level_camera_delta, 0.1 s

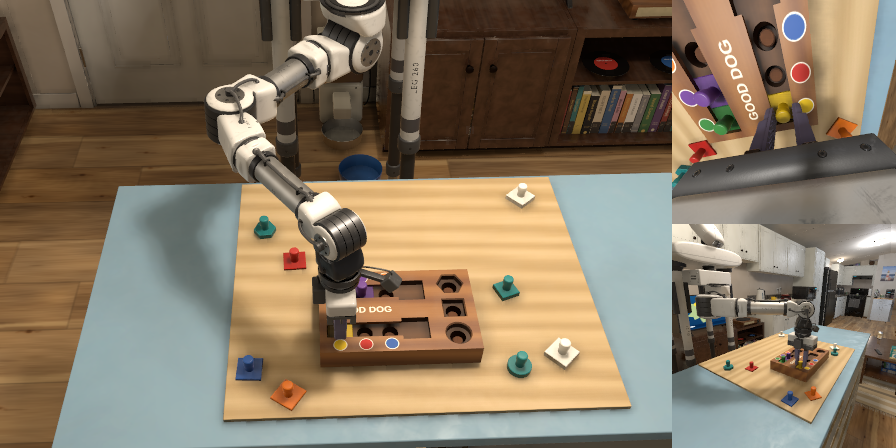R 6 1022 779, 0 100 0, 5 0 -100, 24. Base. Camera 1093, 0 71 71, 100 0 0

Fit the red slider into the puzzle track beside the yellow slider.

R499481504500500500500 B500500500
